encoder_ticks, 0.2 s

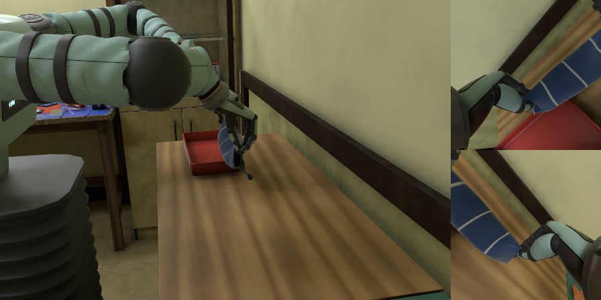R joints 89 38 -77 103 76 -97 117, 540 -18 915, 2 0 -100, 100 1 2, 0, tips 12 32 105, 14 43 105, 2 38 105. L joints 94 65 -91 116 70 -74 108, 538 169 915, 3 -1 -100, -100 -1 -3, 0, tips 12 -29 105, 22 -39 105, 4 -41 105. Torso joints 215. Base. Camera 389 -828 1191, 13 94 -32, 99 -15 -3
3063,2480,1171,3218,2913,943,3381,0,12,32,105,14,43,105,2,38,105,3118,2790,1011,3370,2847,1201,3280,0,12,-29,105,22,-39,105,4,-41,105,215,0,0,2048

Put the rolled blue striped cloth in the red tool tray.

3083,2408,1158,3195,2933,905,3435,0,14,50,99,17,30,100,4,33,103,3094,2876,1006,3424,2827,1233,3248,0,14,-47,99,17,-30,101,4,-36,102,217,0,0,2048
